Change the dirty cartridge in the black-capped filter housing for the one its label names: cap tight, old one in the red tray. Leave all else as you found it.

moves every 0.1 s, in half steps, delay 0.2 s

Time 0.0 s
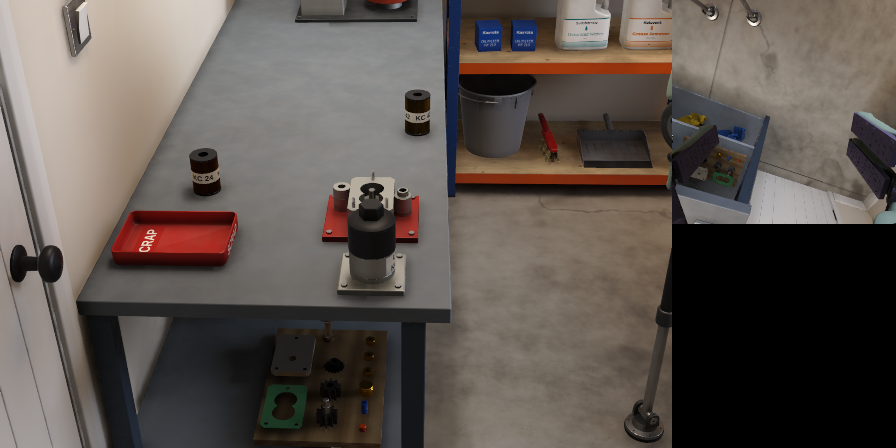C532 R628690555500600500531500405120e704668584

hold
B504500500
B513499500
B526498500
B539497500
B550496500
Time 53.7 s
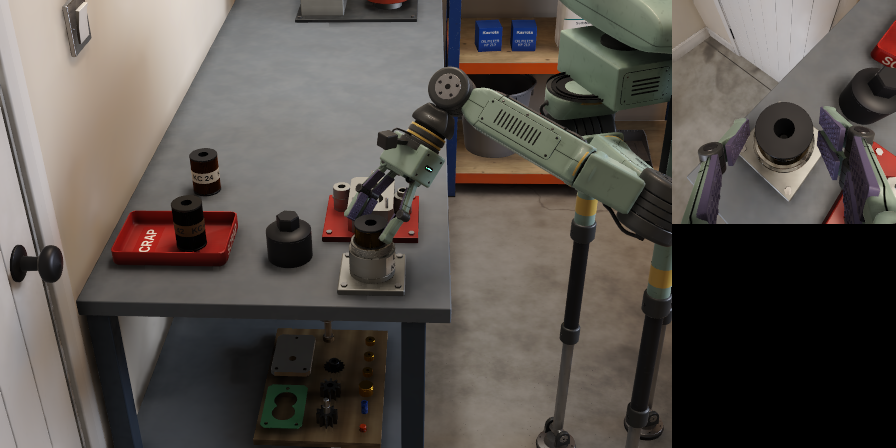C532 R506705575446575462443500582070e613688554

R502476504504496500500
R505452508508490501500
R493442513524472504500
R475448518541452507500
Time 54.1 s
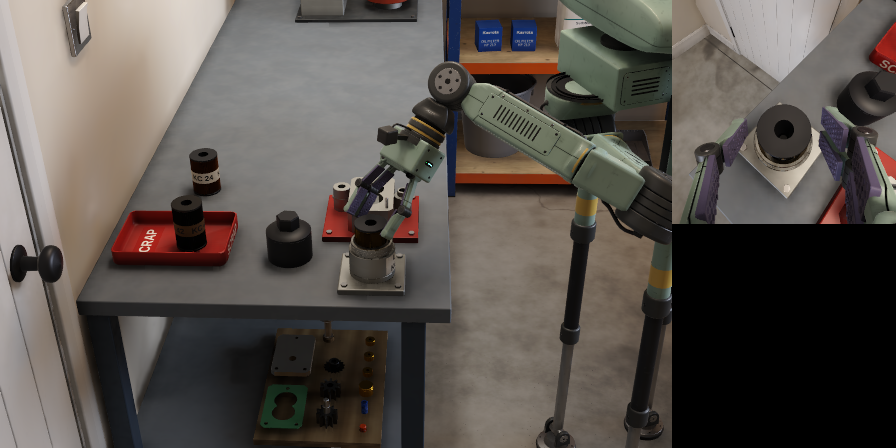C532 R506703575446576463442499581073e612687554

R462468521549438508500e431456510
R456488522549432508500e431464512
R454500520547432506500e431476512
R452504520545430504500e431478514
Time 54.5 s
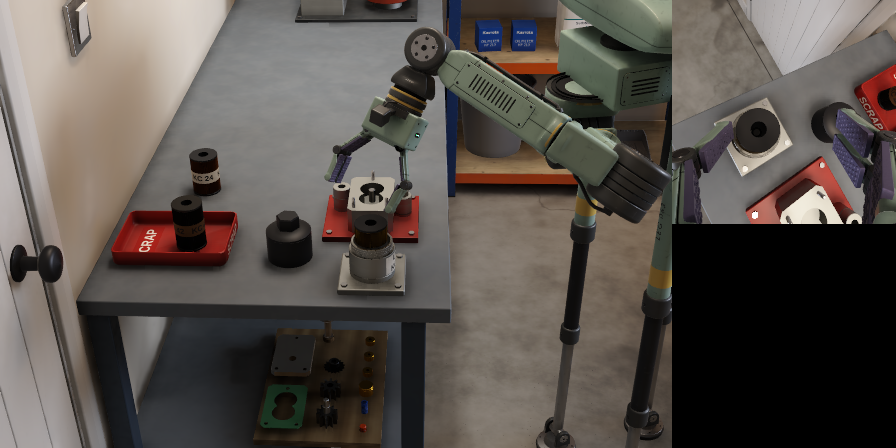C532 R501692580456584469417474549099e601678556

R450504520542428502500e431478518
R452504520538428501500e432480522
R451504518534426499500e434484524
R453502518532426499500e436486526
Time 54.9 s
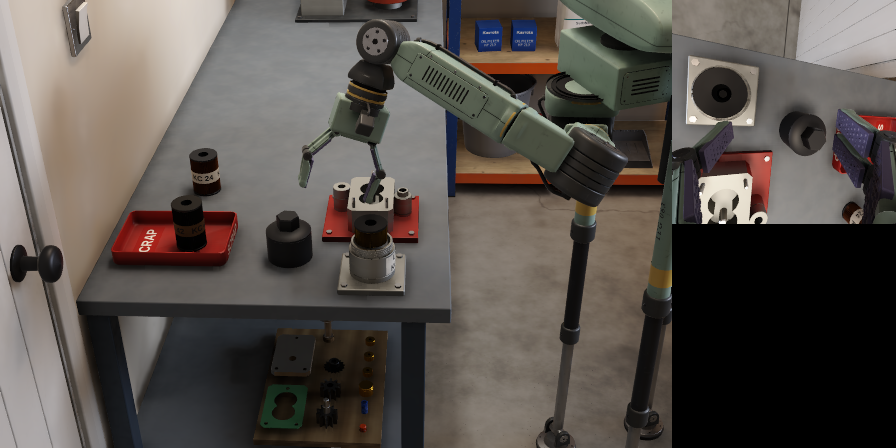C532 R490693584469592478407466490099e585673559

R454504520532424497500e436486530
R454506520530422493500e436488532
R455512518525420492500e437490534
R459516518521422490500e441496533
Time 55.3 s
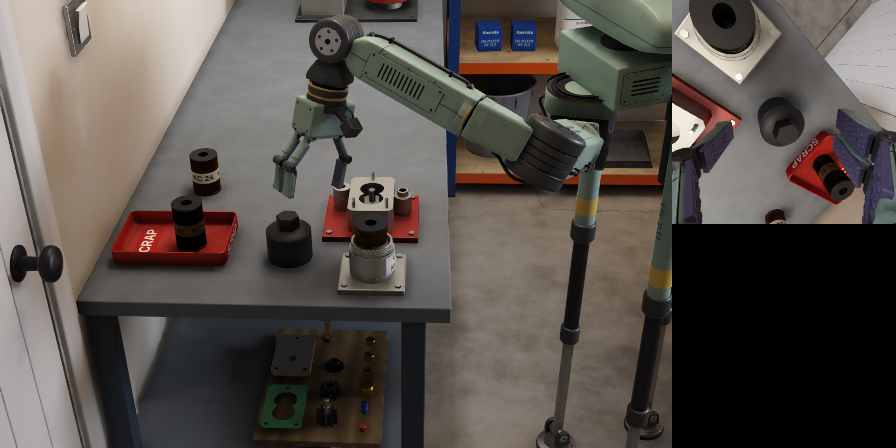C532 R480694588482597487428478434099e571670565

R465522515519426490500e450502528
R473526510515436491500e462506521
R484530505511448491500
R492528503507462491500
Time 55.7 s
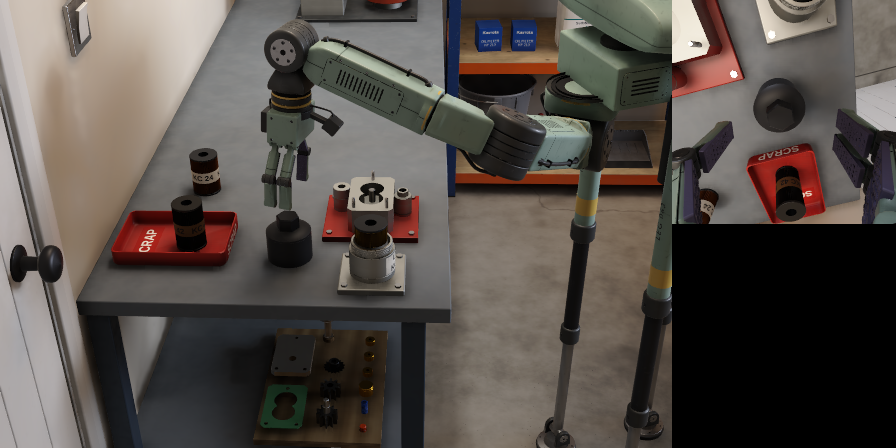C532 R472698592495600496474495404099e558669572

R498516502504480496500
hold
hold
hold
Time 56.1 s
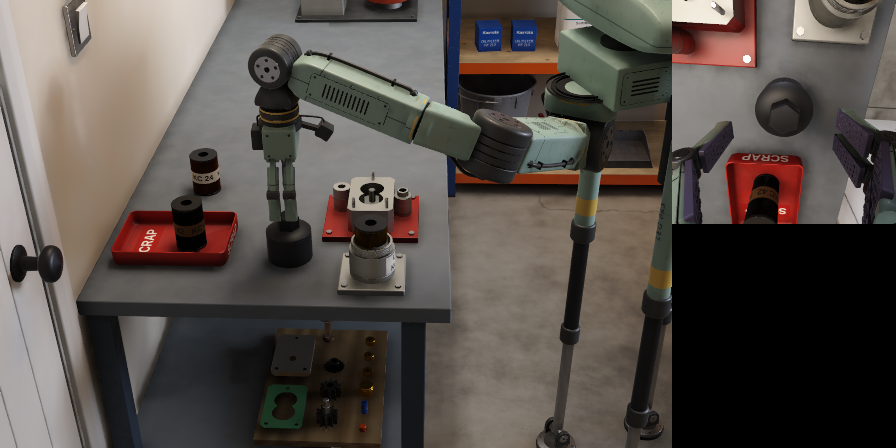C532 R470702593500600500498500400099e553671574

R500530498
R500558498
R500578498e510534479
R500580500e510532481
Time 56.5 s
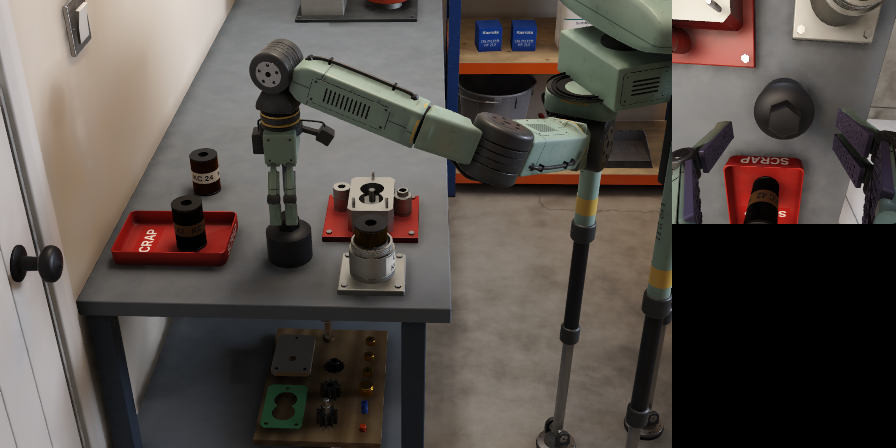C532 R470706592500600500497500400099e554672573

R500566500
R500546500
R500524500
hold
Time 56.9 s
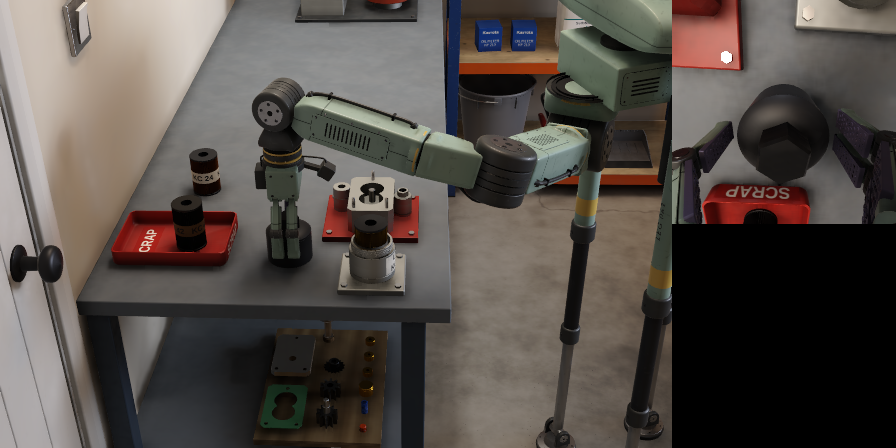C532 R470721592500600500497500400099e555679569

hold
R500498500500500500465
hold
hold
